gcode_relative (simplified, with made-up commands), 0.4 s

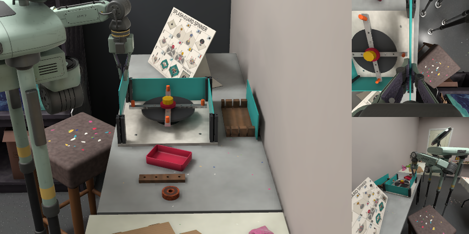R 495 119 188, 0 0 -100, -86 50 0, 3. Base. Camera -168 -1439 908, 43 77 -47, 87 -50 -2

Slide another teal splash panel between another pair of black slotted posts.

G91 G1 X0.1 Y0.6 Z-12.6 A-0.1 B0.1 C0.0 S0.0
